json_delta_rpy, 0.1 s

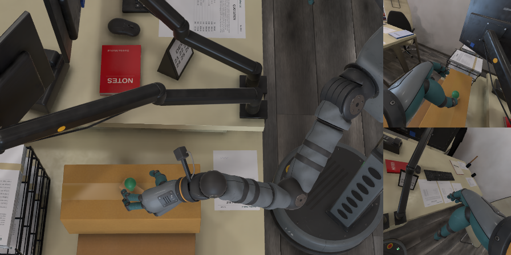R 382 7 562, 0 0 -100, 100 0 0, 96, tips 15 -12 123, 21 106 124, 4 106 125, -13 107 122, -28 104 102. L 266 686 502, 70 -3 -71, -4 -100 0, 70, tips 15 -4 125, 24 -89 126, 6 -89 125, -10 -40 66, -21 -39 60. Camera -185 958 2008, 29 -29 -91, -69 -73 1

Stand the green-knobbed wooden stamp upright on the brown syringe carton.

{"done": true}
